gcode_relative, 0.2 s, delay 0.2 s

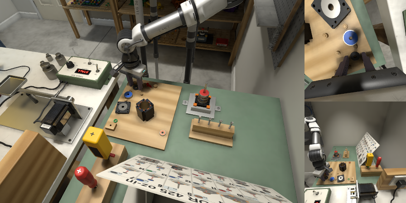R 595 -15 29, -1 0 -100, -25 -97 0, 39. Base. Camera 1103 255 612, -58 -23 -78, -29 96 -7

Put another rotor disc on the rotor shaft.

G91 G1 X0.0 Y0.0 Z0.0 A0.1 B-0.2 C0.0 S39.3
